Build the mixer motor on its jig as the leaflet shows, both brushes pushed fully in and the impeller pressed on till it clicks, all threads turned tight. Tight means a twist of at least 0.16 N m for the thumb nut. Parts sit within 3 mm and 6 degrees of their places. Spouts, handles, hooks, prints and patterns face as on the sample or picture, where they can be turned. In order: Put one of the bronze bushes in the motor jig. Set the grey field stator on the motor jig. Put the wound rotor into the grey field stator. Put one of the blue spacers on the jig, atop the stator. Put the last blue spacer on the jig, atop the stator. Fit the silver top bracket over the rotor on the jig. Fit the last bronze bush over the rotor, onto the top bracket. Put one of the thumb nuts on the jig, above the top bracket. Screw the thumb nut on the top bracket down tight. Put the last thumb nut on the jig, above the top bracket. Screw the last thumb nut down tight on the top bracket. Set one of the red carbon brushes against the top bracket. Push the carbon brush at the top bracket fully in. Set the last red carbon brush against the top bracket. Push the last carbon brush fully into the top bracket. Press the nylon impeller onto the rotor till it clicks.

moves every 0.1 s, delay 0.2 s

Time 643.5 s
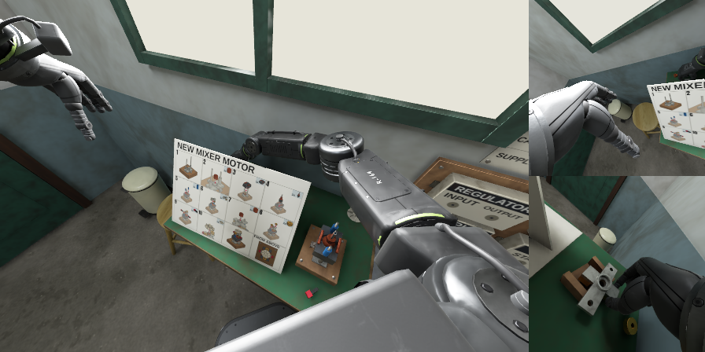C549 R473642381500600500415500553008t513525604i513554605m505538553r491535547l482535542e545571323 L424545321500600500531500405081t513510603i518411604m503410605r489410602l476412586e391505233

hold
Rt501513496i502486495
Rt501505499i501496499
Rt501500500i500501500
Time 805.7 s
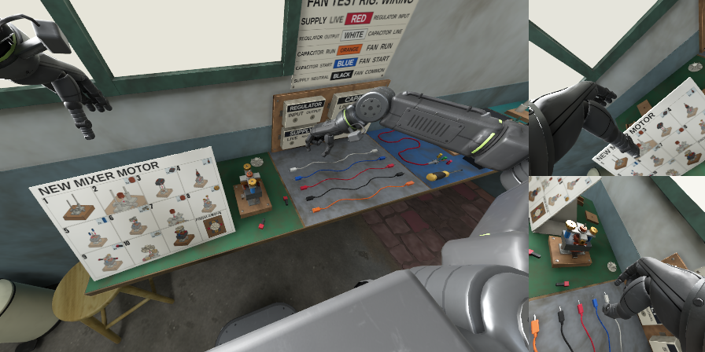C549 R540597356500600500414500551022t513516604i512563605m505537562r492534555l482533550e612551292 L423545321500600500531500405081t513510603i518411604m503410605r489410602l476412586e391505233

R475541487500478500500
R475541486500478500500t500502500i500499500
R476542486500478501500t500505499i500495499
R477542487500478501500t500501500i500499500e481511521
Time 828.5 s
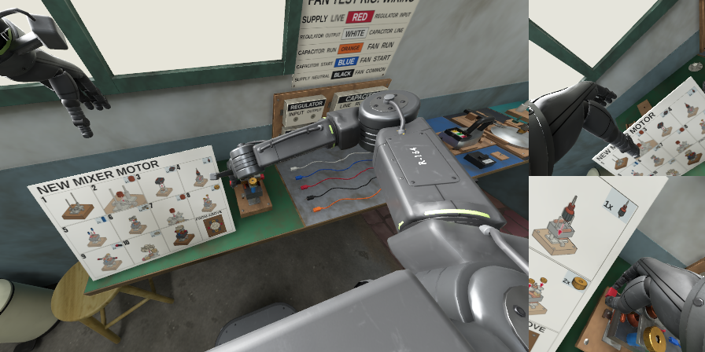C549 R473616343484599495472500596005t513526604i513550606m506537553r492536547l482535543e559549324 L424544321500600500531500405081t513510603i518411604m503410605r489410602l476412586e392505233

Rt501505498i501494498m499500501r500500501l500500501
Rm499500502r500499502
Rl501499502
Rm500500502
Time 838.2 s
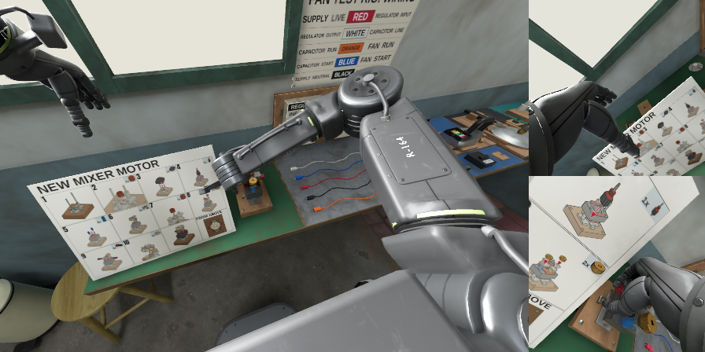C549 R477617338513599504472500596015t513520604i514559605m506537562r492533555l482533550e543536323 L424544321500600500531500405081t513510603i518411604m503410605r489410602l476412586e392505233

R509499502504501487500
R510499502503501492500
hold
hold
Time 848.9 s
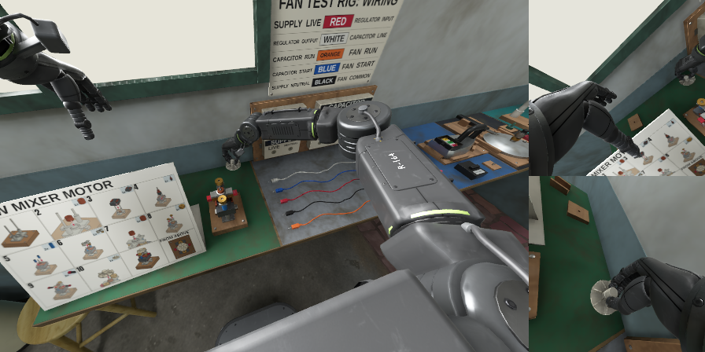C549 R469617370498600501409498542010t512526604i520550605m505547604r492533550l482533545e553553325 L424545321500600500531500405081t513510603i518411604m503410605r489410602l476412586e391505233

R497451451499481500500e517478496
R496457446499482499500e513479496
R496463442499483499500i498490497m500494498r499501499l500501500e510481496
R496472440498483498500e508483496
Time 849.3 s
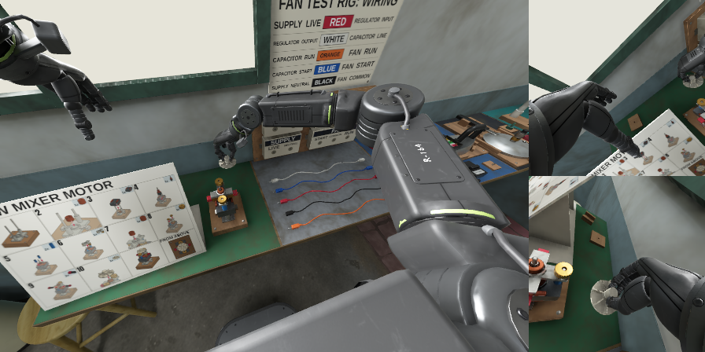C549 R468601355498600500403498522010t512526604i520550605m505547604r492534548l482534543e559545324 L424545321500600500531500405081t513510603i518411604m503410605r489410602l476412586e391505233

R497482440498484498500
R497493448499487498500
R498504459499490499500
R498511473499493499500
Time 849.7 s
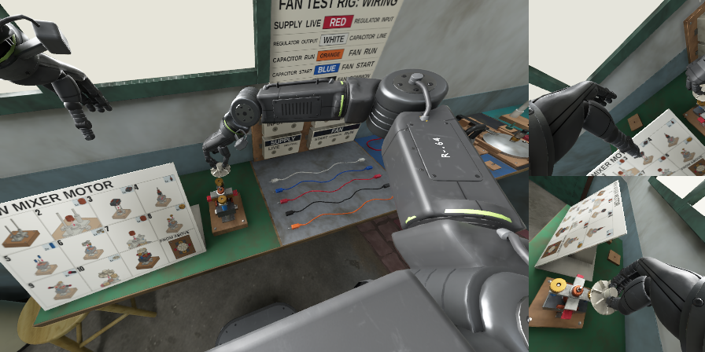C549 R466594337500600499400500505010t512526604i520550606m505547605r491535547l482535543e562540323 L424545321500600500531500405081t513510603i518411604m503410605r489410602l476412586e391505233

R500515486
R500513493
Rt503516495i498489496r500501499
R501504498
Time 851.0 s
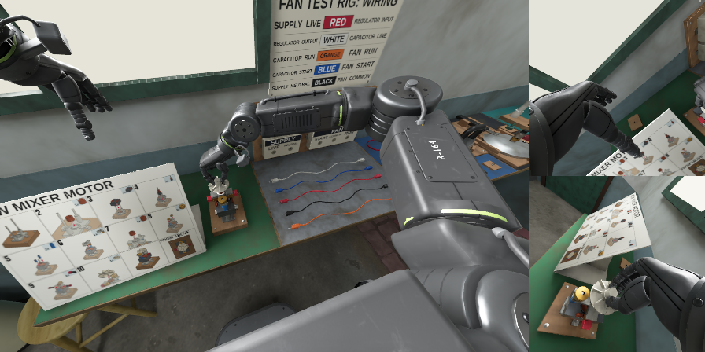C549 R466600331498600498400498497010t513526604i519550606m505547605r491536547l482535543e562544323 L424545321500600500531500405081t513510603i518411604m503410605r489410602l476412586e392505233

R500506499
R500506499
R501506499
R501504499
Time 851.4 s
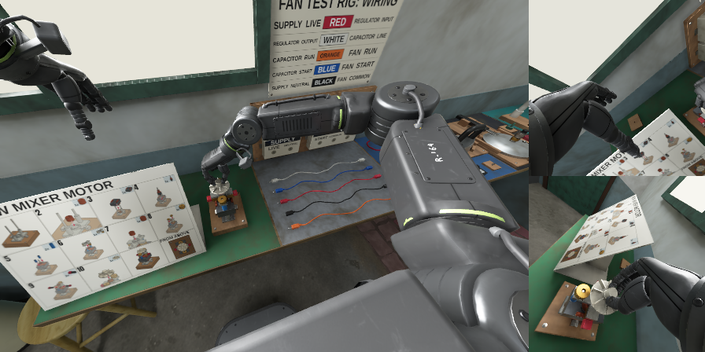C549 R466602331497600498400497496010t513526604i519550606m505547605r491536547l482535543e562545323 L424545321500600500531500405081t513510603i518411604m503410605r489410602l476412586e391505233

hold
hold
hold
R501501499t501520493i498486495m499493497
R501503499t503530486i497481491m499488493
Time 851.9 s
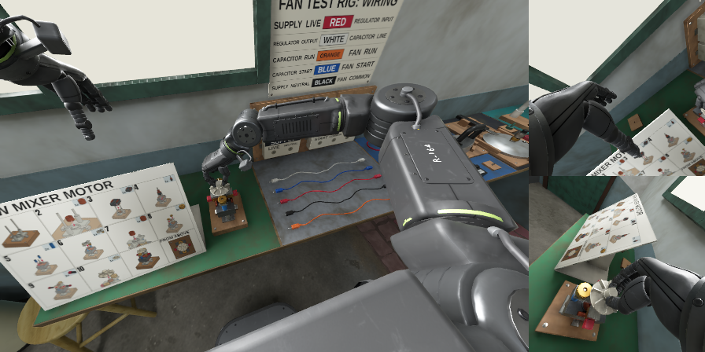C549 R466603331498600498400497496010t513526604i519550606m505547605r491536547l482535543e562546324 L424545321500600500531500405081t513510603i518411604m503410605r489410602l476412586e391505233

R501505499t504533484i497480490m499486492
R501506499t505534483i496479490m499485492
R501508499
R500509500
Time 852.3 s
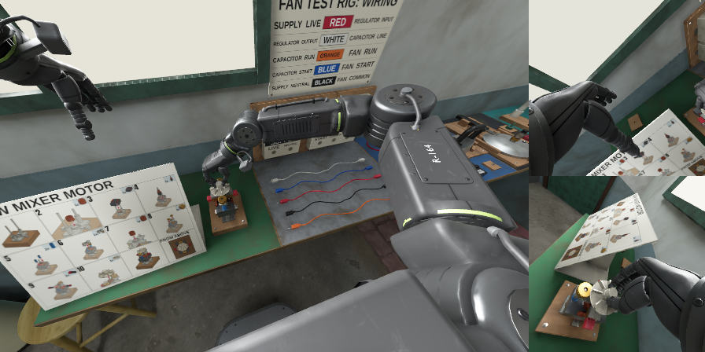C549 R466604331497600498400497496009t511527604i519549605m504546605r491536547l482535543e562546324 L424545321500600500531500405081t513510603i518411604m503410605r489410602l476412586e391505233

R500511500e496504501
R500513500t506534482i497481491m501487491e497503501
hold
hold
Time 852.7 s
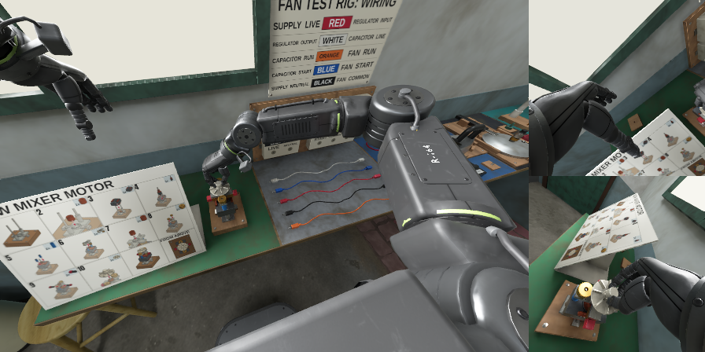C548 R466604332497600499400497496007t511527604i520549605m503545604r491536547l482535543e561546325 L423545321500600500531500405081t513510603i518411604m503410605r489410602l476412586e391505234

hold
hold
R500507499t504527488i498483494m500489494l500500499
R501503499t504523491i498485495m500491495
R501501500t503520493i498487496m501493497
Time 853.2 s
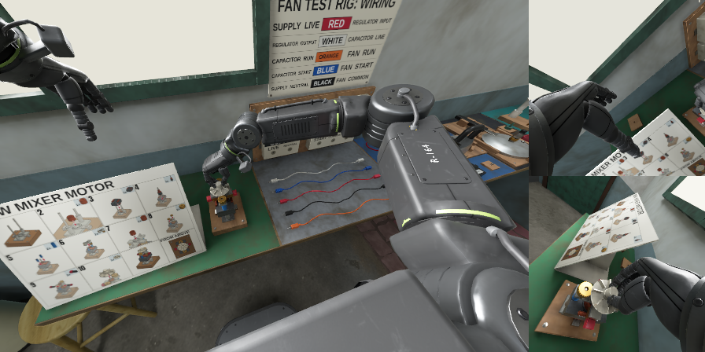C548 R466604332497600499400497496007t512528603i519550605m504545604r491536547l482535543e561547325 L423546322500600500531500405081t513510603i518411604m503410605r489410602l476412586e391506235

R501499500t503517494i497489496m502497499
R501498499t502516495i498489496m502497499
Rt502514495i498490496m501498498
Rt500513496i498490497m500498499
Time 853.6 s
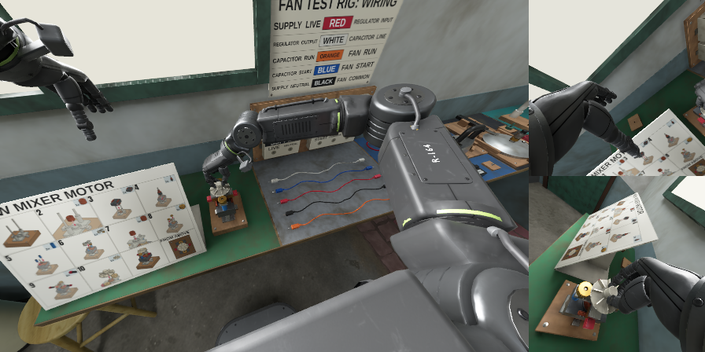C549 R466604331498600498400498496006t513528604i521551606m504543603r491536547l481535542e562546324 L423546321500600500531500405081t513510603i518411604m503410605r489410602l476412586e391505233

Rt499508498i498492498m500500499
hold
hold
R500499499500506500500m500499500
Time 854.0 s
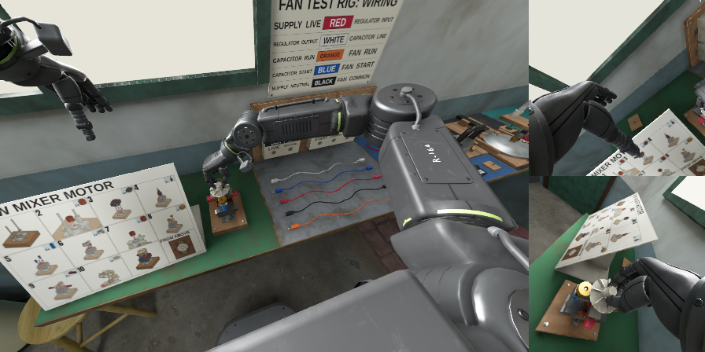C549 R466604331498600498400498496008t513527604i521551606m505544604r491536547l481535542e562546323 L424545321500600500531500405081t513510603i518411604m503410605r489410602l476412586e391505233

R500499499500512500500t500506498i498494498
R500499499500512500500t500502500i499498500m500499500
Rt501500500i500501500m500500499
Rt501499500i500502500m500501500
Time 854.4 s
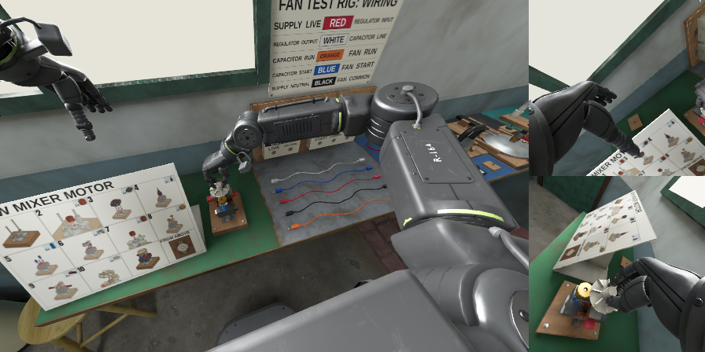C549 R466604331498600498400498503008t512527604i521551606m505544604r491536547l481535542e562544323 L424545321500600500531500405081t513510603i518411604m503410605r489410602l476412586e391505233

Rt501499500i500502500m500502500
Rt500498500i500503500m500503500
Rt500495499i500506499m500509500r500499501l500500501
Rt500493500i499506499m500511501r500497503l500499503
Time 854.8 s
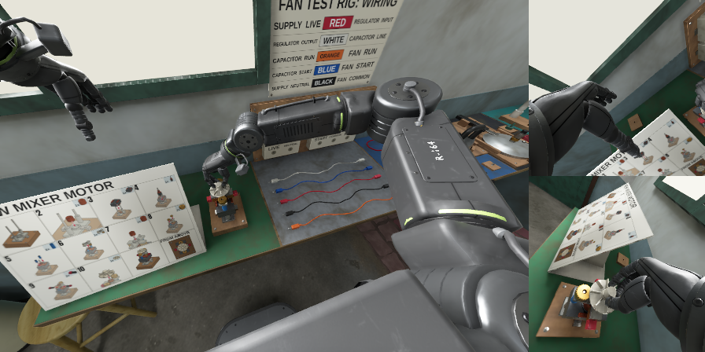C549 R466604331497600498400498508012t513525605i521553607m505546604r491536547l481535542e562543323 L424546321500600500531500405081t513510603i518411604m503410605r489410602l476412586e391505233

Rt500496500i499504499r500500504l501498505
R501500499t500499500i499501500m501505501r500499503l501499503
R501499499t500501500r500500505
R501495499l501499502
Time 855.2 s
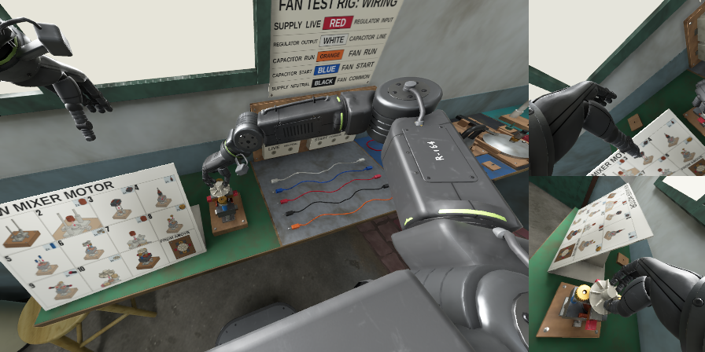C549 R466604331497600498400498508026t513519605i521559605m505556605r491534550l482533546e562543323 L424546321500600500531500405081t513510603i518411604m503410605r489410602l476412586e391505233

R501489499t500498500i500502500m500503500r500500504
R501480499t500493500i500507500m500509500r500500502l500499502e500490498
R502470499t500487500i500513500m500514500e502486497
R508461500t500485500i500514500m500515500l500500501e510481494
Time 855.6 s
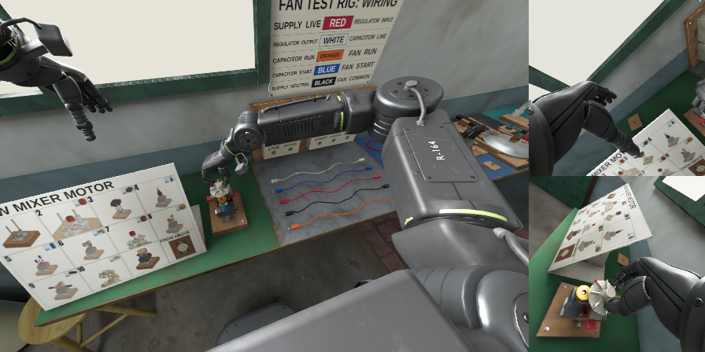C549 R466602331498600498400498508028t513519605i520560606m505559605r492534555l482532548e563542323 L424546321500600500531500405081t513510603i518411604m503410605r489410602l476412586e391505233

R516455501500500499500e514483493
R522453503e521484491
R525453504500500500500l500501501e523487490
R522462503
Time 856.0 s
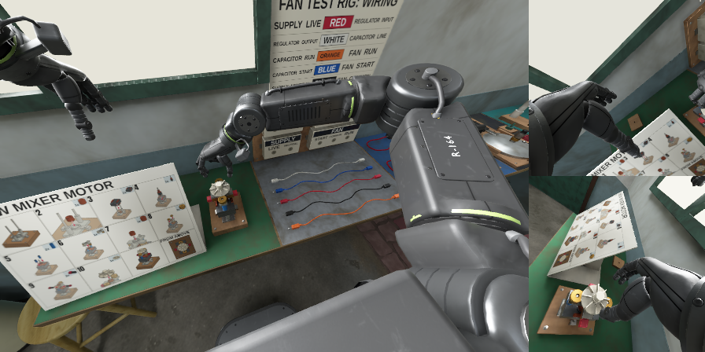C549 R469589332498600499400498508058t513504605i520574606m505575605r492534555l482532549e567536321 L424545321500600500531500405081t513510603i518411604m503410605r489410602l476412586e392505233

R516473502
R509485501
hold
R502497500500500500500
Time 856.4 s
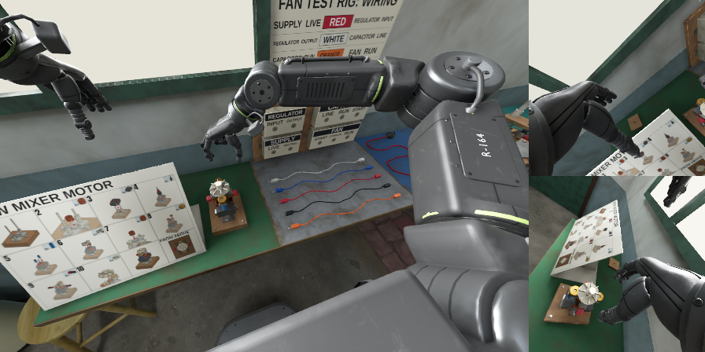C549 R475577333497600499400498508060t513503605i520575606m505576605r492534555l482533550e572533318 L424545321500600500531500405081t513510603i518411604m503410605r489410602l476412586e391505233

hold
hold
hold
hold
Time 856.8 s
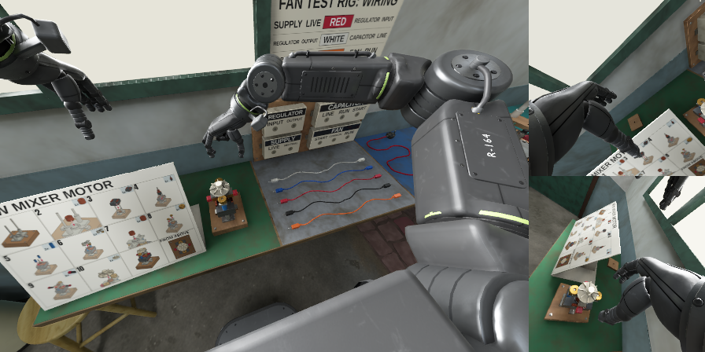C549 R476576333498600499400498508060t513503605i520575606m505576605r492534555l482533550e573533318 L424545321500600500531500405081t513510603i518411604m503410605r489410602l476412586e391505233

hold
hold
hold
hold
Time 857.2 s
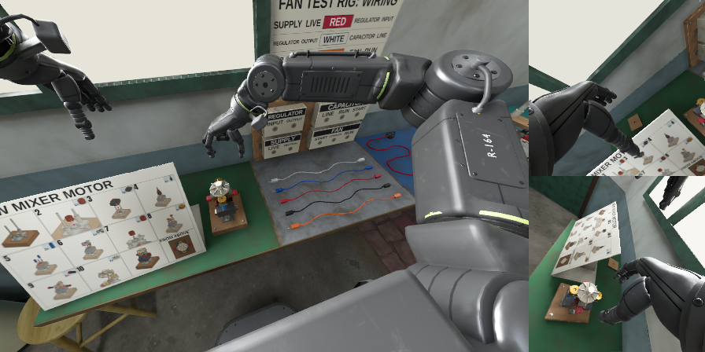C549 R476576333497600499400498508060t513503605i520575606m505576605r492534555l482533550e573533318 L424545321500600500531500405081t513510603i518411604m503410605r489410602l476412586e391505233

hold
hold
hold
hold
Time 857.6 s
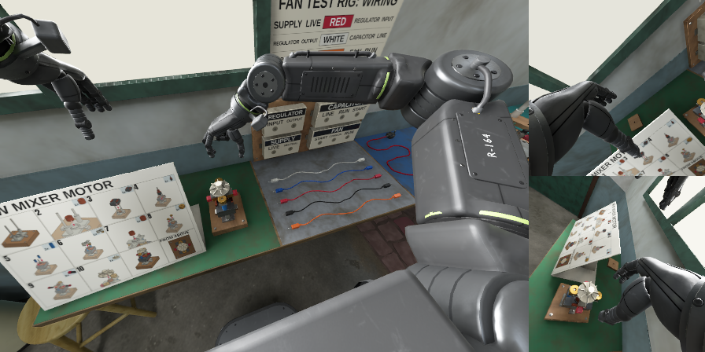C549 R476576333497600499400498508060t513503605i520575606m505576605r492534555l482533550e573533318 L424545321500600500531500405081t513510603i518411604m503410605r489410602l476412586e391505233

done
